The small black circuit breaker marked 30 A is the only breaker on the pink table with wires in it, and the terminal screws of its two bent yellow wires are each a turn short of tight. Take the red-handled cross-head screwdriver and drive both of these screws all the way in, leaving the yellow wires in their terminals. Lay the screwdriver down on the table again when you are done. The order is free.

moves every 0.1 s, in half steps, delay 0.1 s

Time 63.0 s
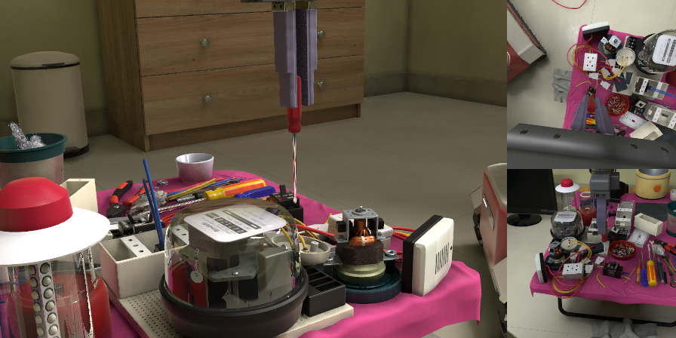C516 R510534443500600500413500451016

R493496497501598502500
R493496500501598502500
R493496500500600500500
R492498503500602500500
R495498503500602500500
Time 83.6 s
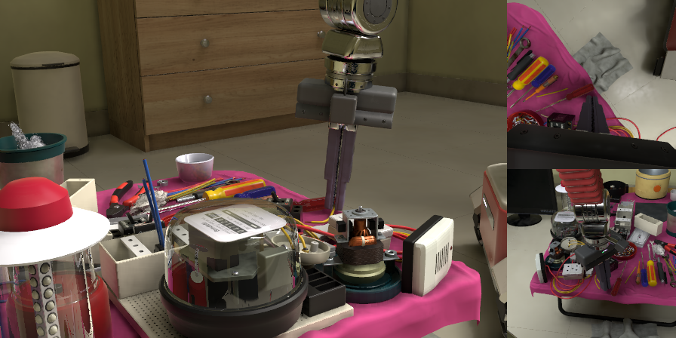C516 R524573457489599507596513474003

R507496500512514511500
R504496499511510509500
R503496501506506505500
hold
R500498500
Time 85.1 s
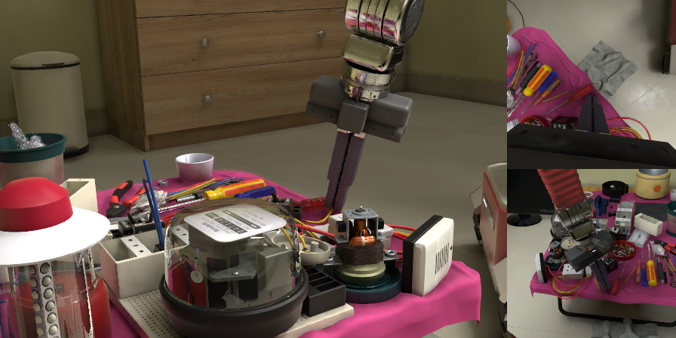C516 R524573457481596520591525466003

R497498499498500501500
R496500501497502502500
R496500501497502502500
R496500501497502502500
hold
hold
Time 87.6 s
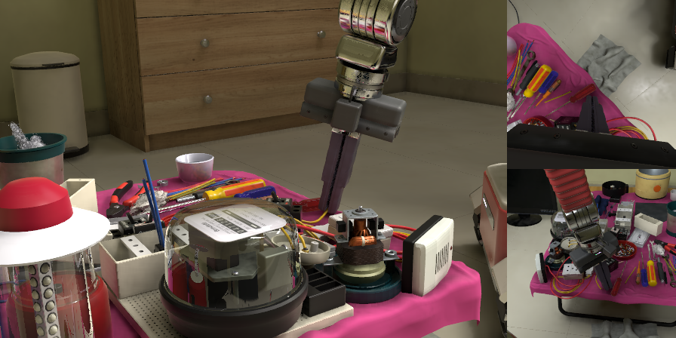C516 R522574457479597513590524463003

hold
hold
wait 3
R501488502
R501478502
R500462500
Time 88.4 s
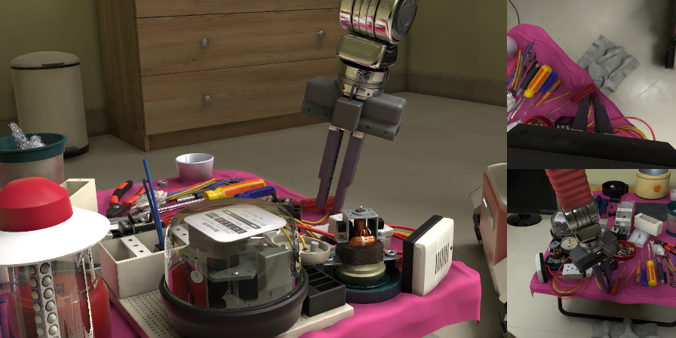C516 R522573457479597513590524463013

R500454500
R500458500
R500470500
R502484499
hold
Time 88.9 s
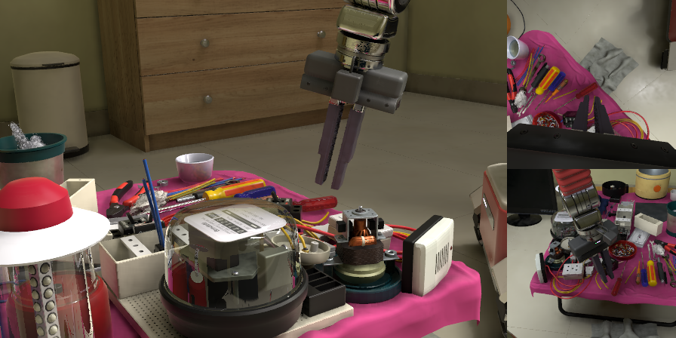C516 R522565457479597513590524463013

hold
hold
R499498503502488499524
R499498503502474499500
R499498506502452496500
R502498506501436494500
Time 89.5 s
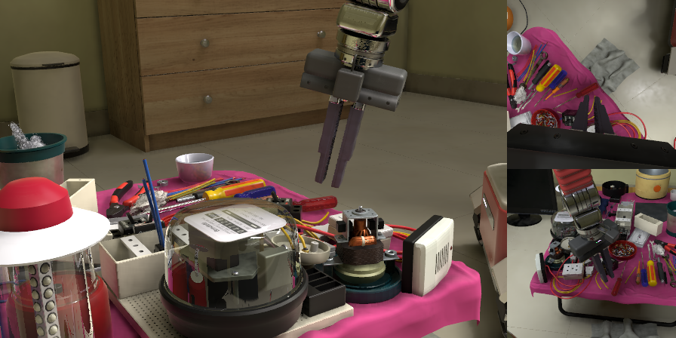C516 R522564458479597512593524471013

R502498506501434494500
R501496504502440496500
R501496504504446495500
R501498504502448496500
R503498505502450496500
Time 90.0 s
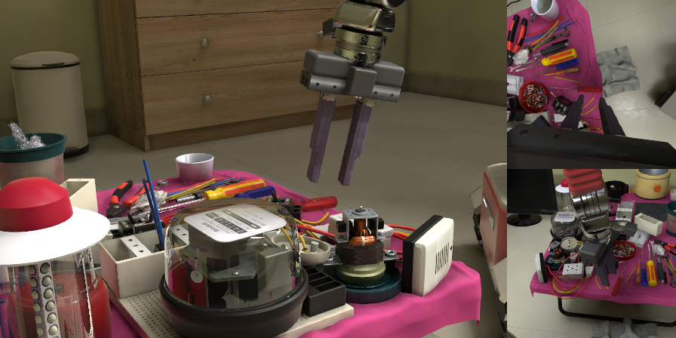C516 R522564459479598503595520523037

R503498505502450496500
R502498503502448496500
R502498506501448494500
R502498506501448494500
R503498505502444496500
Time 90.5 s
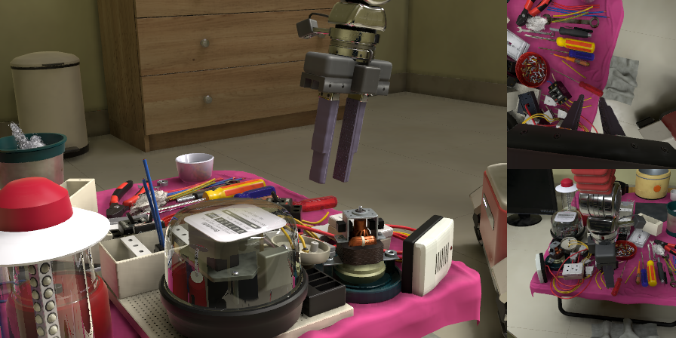C516 R523565460483598496576516563037

R503498505504440495500
R503496508504434495500
R504496509503428493500
R504498509503424493500
R504498509503422493500
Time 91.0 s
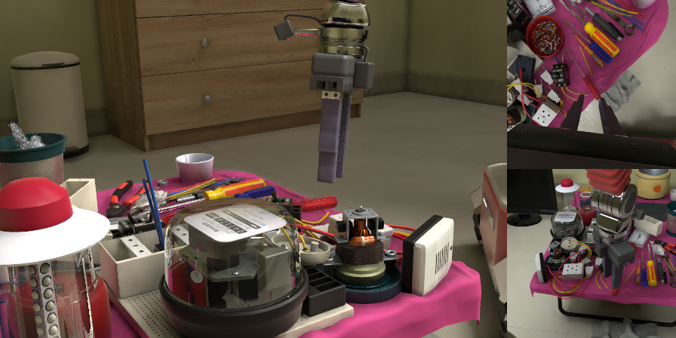C516 R524564462491599491532511594037

R505502511504424495500
R504506512504430495500
R504512509502448496500
R503516505501470497500
R501514502500486500500
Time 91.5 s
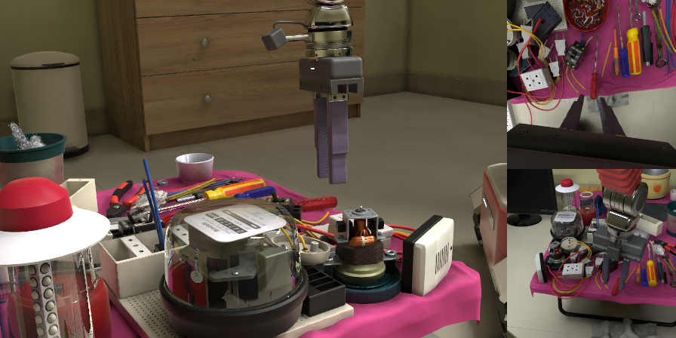C516 R525566465502600492472508596037

hold
R500500500500500500500
hold
hold
hold
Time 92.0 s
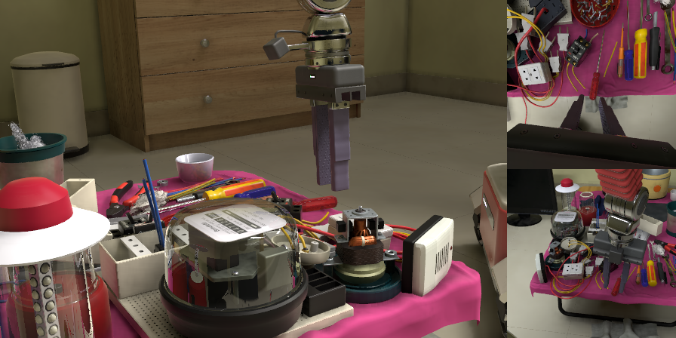C516 R525568465503600492466508594037

R500506500
R500514500501502502500
R501526502
R500528500
R501526502
R500518500
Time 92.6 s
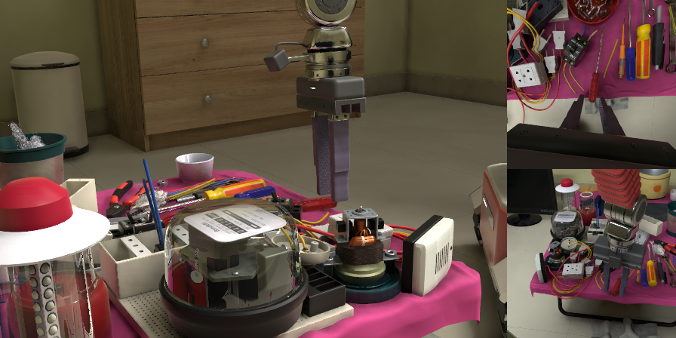C516 R525573465502600493467508594037

R500508500500502500500
hold
R500500500
hold
hold
R503500501500500500479
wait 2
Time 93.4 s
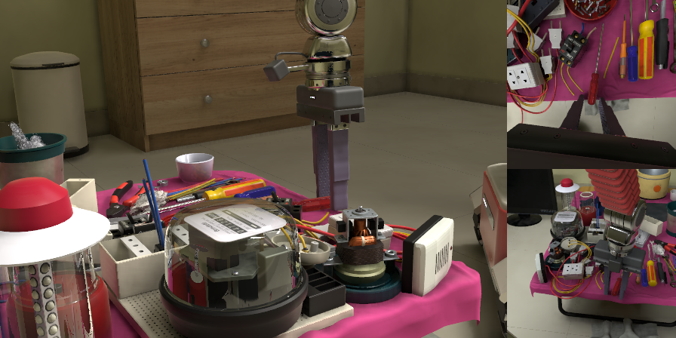C516 R525576465502600493468507594036

hold
hold
hold
hold
hold
R500498500500498500496
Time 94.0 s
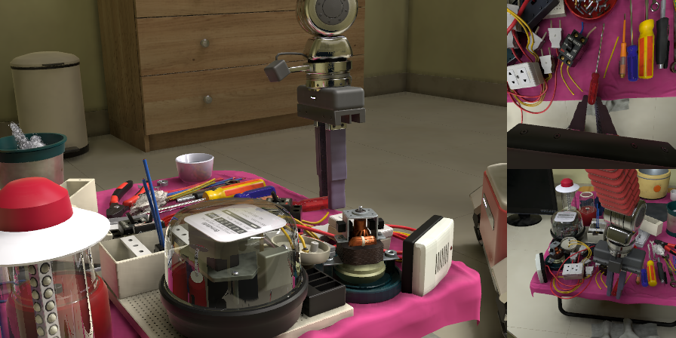C516 R525576465502600493468507594018

hold
hold
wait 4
R500496500507502503507
R498492501513504505500
R499474498512510504500
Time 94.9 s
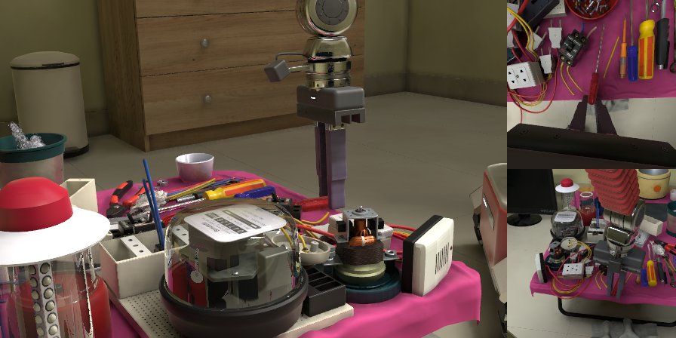C516 R525576465502600495467506594018

R496450498506520501500
R492422496500536500500
R491410494500550500500
R486432490502564499500
R484468487501574497500
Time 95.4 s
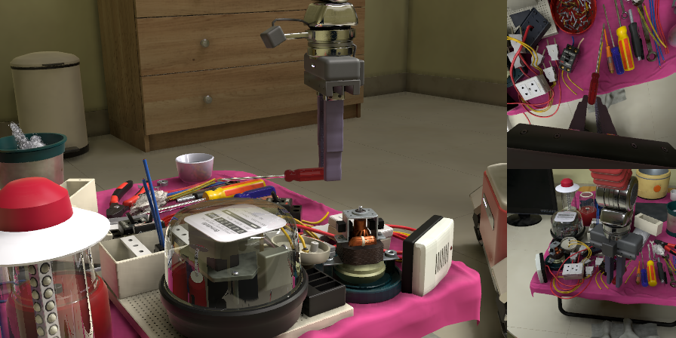C516 R523562465499600499491501600018

R483488485499578496500
R480486485497578492500
R479472483491578484500
R480456482481580476500
R480438482471580472500
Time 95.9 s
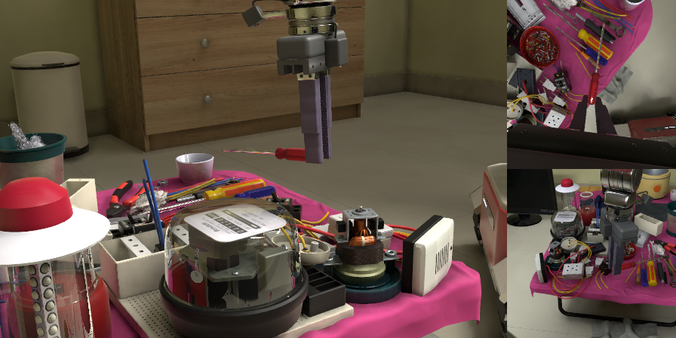C516 R519556461505600496556500583018

R483430483462578470500
R483426483453578474500
R484428484449576479500
R489436491452570487500
R494446495457562494500
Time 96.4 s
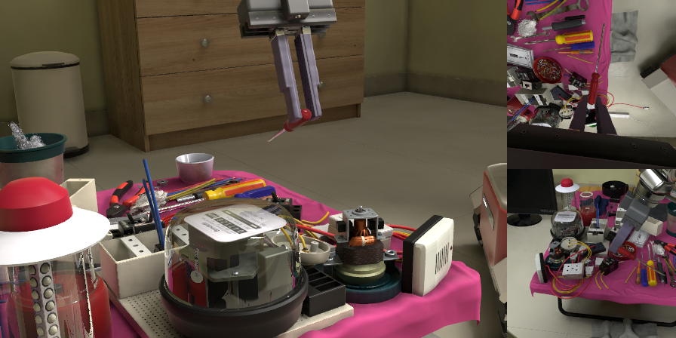C516 R514540457512589455597501526018

R496452498462556497500
R496458498462550502500
R498460497463546506500
R499470498462544509500
R497490499457540512500
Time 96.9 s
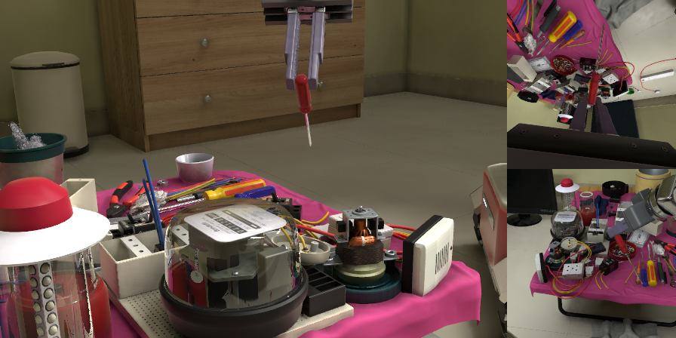C516 R513528456483567428597500477018

R497514499454532517500
R496530501453524520500
R497532502456516521500
R500526500459512521500
R500514500465510519500
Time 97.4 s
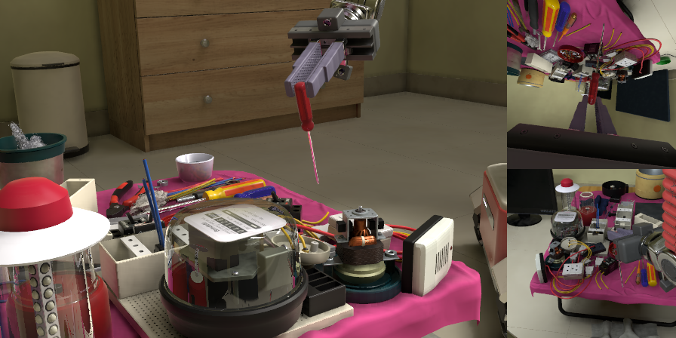C516 R512532456456532416589499454018

R502504499473508514500
R502500499482504510500
R502508499
R502516499497500502500
R502512499
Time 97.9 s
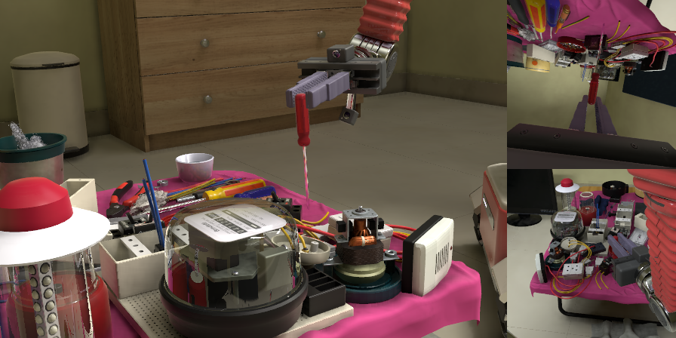C516 R512535456449509414586500449018

R502506499
hold
hold
R505508504503500498500
R510510510
R516510520505500497500
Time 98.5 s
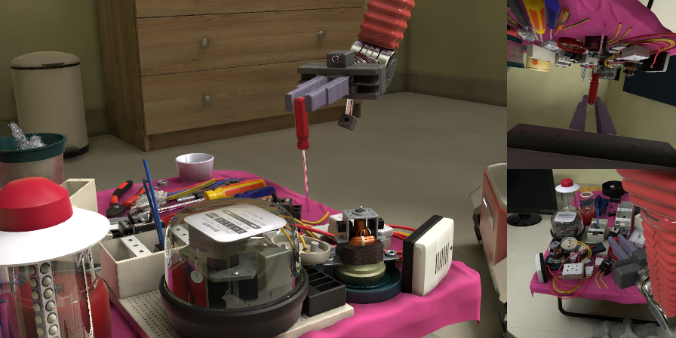C516 R512535456449507414586500449018

R522512528505500497507
R526514538507500495500
R530518543508500494500
R525520539518498490507
R517518527525498487500
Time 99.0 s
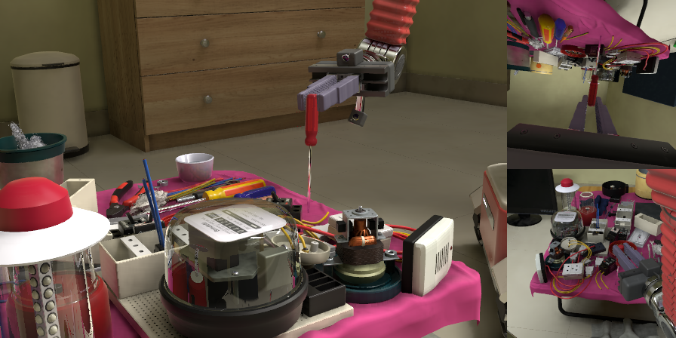C516 R518537465449511415586499448019

R509512513534498482500
R504508502538498478500
R502504499543498475507
R502504499543498475500
R502504499543500475500
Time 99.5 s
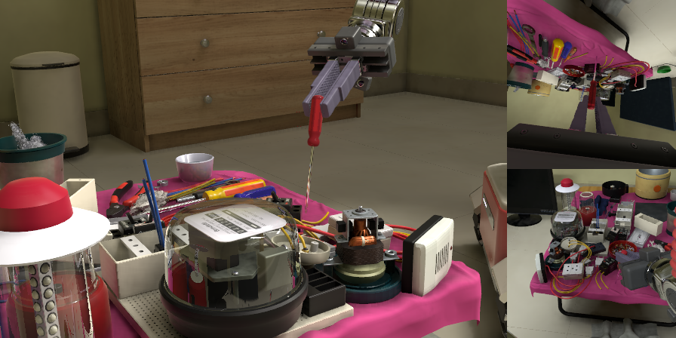C516 R519540467454545424586500449017

R503504501542500476500
R503504501542500476500
R503506501542498476500
R503506501542498476500
R503506501540500477500
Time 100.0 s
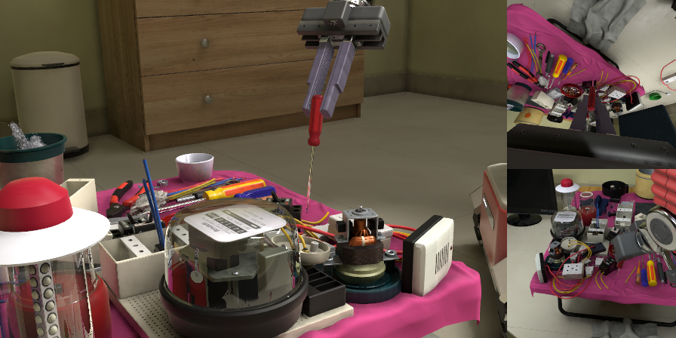C516 R519542467468578446586500449017

R503506501534500479500
R501506502529500482500
R501506502524500486500
R503506501522500490500
R502506499518500490500
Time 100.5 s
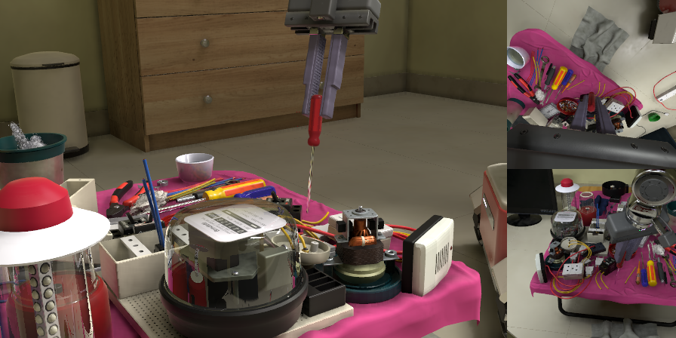C516 R519543468481593468586499449017

R500508500516500491500
R501510502514500493500
R503512501511500495500
R502512499508500497500
hold
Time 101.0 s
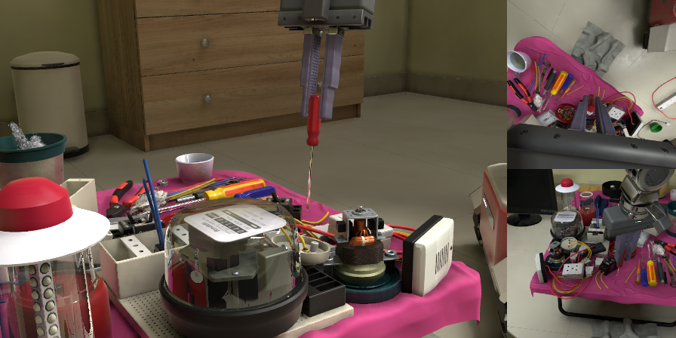C516 R519543468488597478586499449017

R503508501
hold
R503504501501500502490
R499490496504498499500
R496472491506494498500
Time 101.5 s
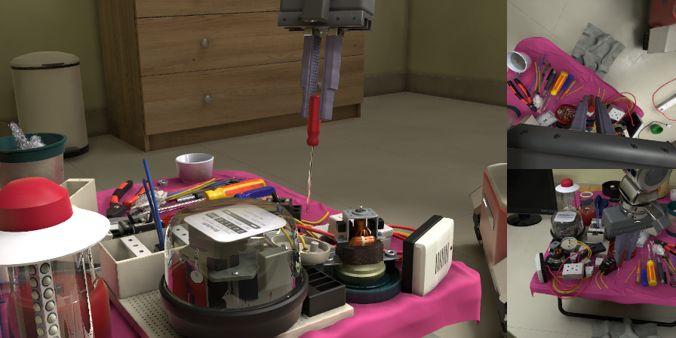C516 R519543468487597479586500449016

R494446485508488497500
R492432478509486496500
R486438466513482494500
R481456452517478493500
R478472440519474492500
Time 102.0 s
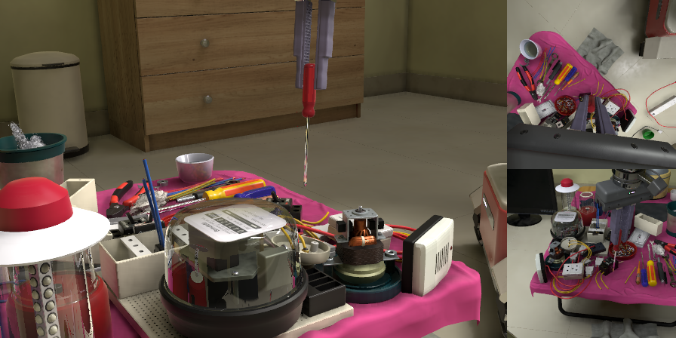C516 R516531461493599487592501460016

R476480434520474494500
R479484444517478496500
R485488457512484496500
R491500477
R497510492500496500500
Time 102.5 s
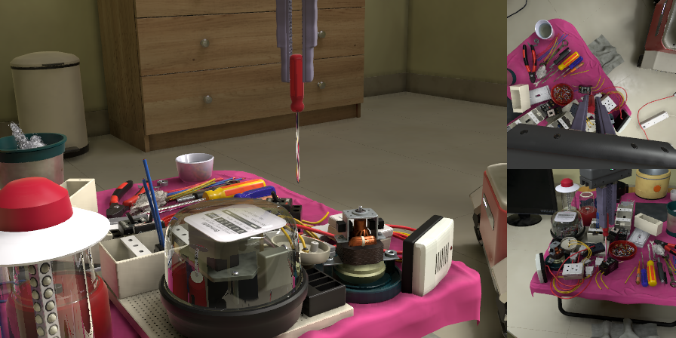C516 R511527447499600500598501478016

hold
R502502499
hold
hold
R497498499502460499500
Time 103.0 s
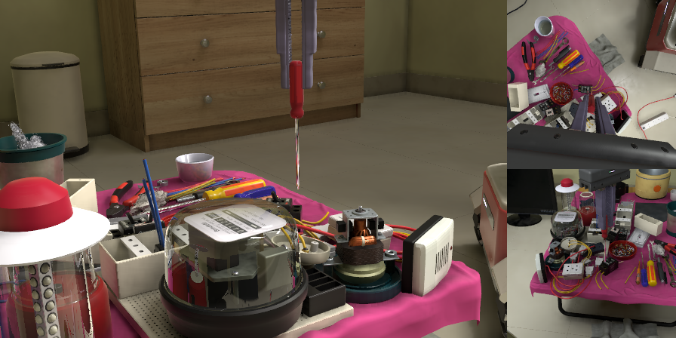C516 R511529447499600500598501479016

R494498499502422499500
R496500498499402498500
R498500497499402498500
R499502498500400500500
R498500497500400500500
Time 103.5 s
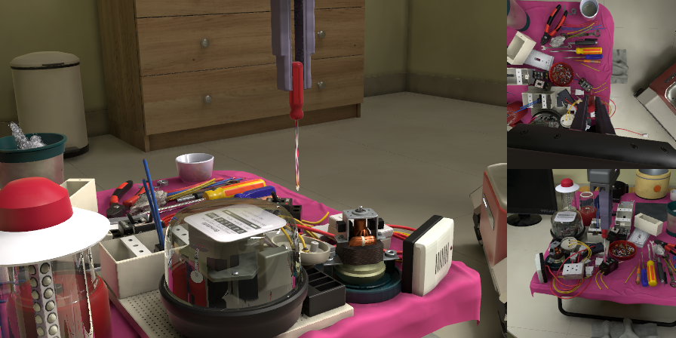C516 R510529446500600500588500548016

R498500497500400500500
R497500495500402500500
R499500496500404500500
R501502497499432498500
R502506499
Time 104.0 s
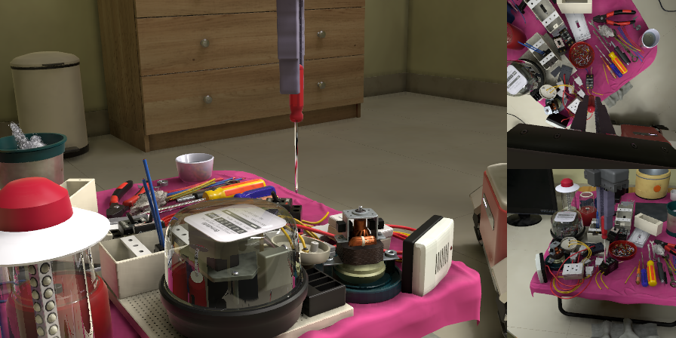C516 R509530446500600500521500598016

R500504500500494500500
R500500500
hold
hold
R501498497500460500500
R501500497500418500500
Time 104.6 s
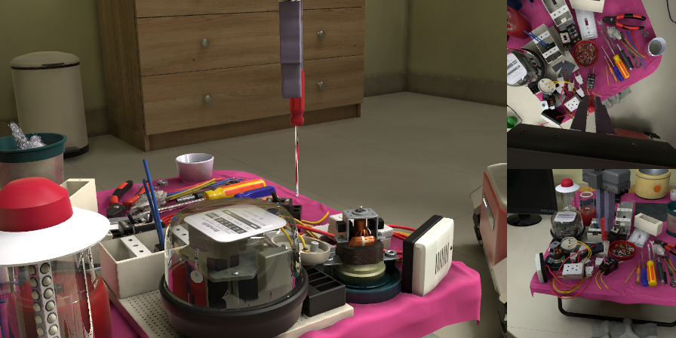C516 R509531446500600500514500599016

R501500497499400498500
R501500497497400499500
R503500498498398501500
R503500498500398500500
R503500498500398500500
